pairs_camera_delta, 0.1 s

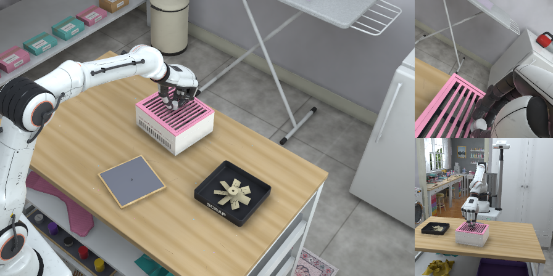R -110 -118 1778, -7 68 73, 72 -48 50, 13, tips 21 50 177, 34 83 179, 8 84 177, -14 60 80, -31 59 72. Base. Camera 1318, 6 -70 -71

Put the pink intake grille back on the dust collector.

position x=+0 y=+0 z=+1 rotation rx=+0.0 ry=+0.0 rz=+0.0 grip=-13 thumb thumb_x=+1 thumb_y=+5 thumb_z=-2 index index_x=-1 index_y=-4 index_z=-1 middle middle_x=+0 middle_y=-2 middle_z=-1 ring ring_x=+0 ring_y=+0 ring_z=+0 little little_x=+1 little_y=-1 little_z=+1 | base forward=+0 left=+0 turn_left=+0.0
